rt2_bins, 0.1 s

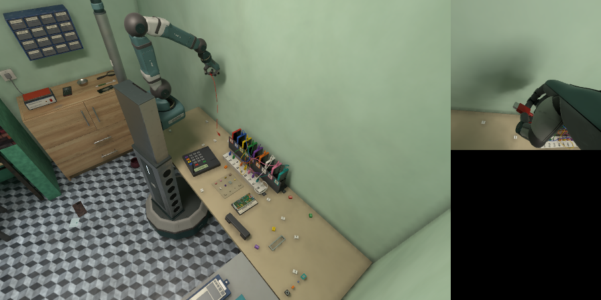R 406 -34 482, -6 34 -94, 77 -58 -26, 1, tips 18 36 105, 19 60 107, 6 45 63. Base. Camera -541 -1028 1249, 51 46 -73, 68 -73 1

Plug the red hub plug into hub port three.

0 132 134 128 128 124 129 255 128 128 128 128 128 128 128 128 128 128 128 128
